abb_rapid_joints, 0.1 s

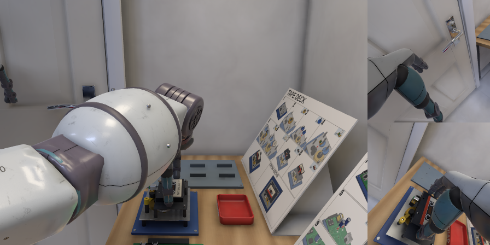R joints -21 47 32 108 72 -60 -29, 423 -599 875, 3 2 -100, 95 30 3, 103, tips 20 -5 153, 30 118 154, 6 119 155. L joints 15 -13 -39 140 -33 -115 14, 412 -63 1054, 0 0 -100, -100 0 0, 119, tips 21 13 152, 30 -130 154, 6 -130 154. Torso joints 553. Camera -201 -844 1215, 92 30 -26, 31 -95 -1
T_ROB_R: MoveAbsJ [-21.0,46.5,32.4,107.8,71.9,-59.7,-29.0], vmax, fine, tool0;
T_ROB_R: g_MoveTo 102.8;
T_ROB_R: Set_thumb [20.1,-4.7,153.2];
T_ROB_R: Set_index [30.2,118.4,154.4];
T_ROB_R: Set_middle [6.3,118.7,154.7];
T_ROB_L: MoveAbsJ [14.7,-13.3,-39.3,139.6,-33.2,-115.3,14.3], vmax, fine, tool0;
T_ROB_L: g_MoveTo 119.0;
T_ROB_L: Set_thumb [21.4,13.5,151.9];
T_ROB_L: Set_index [29.9,-129.6,153.6];
T_ROB_L: Set_middle [5.8,-130.1,154.5];
Set_torso [552.8];

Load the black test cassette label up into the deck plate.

T_ROB_R: MoveAbsJ [-21.0,46.5,32.5,107.8,72.0,-59.7,-28.9], vmax, fine, tool0;
T_ROB_R: g_MoveTo 119.0;
T_ROB_R: Set_thumb [21.1,-13.5,152.2];
T_ROB_R: Set_index [30.2,127.2,154.4];
T_ROB_R: Set_middle [6.3,129.0,154.7];
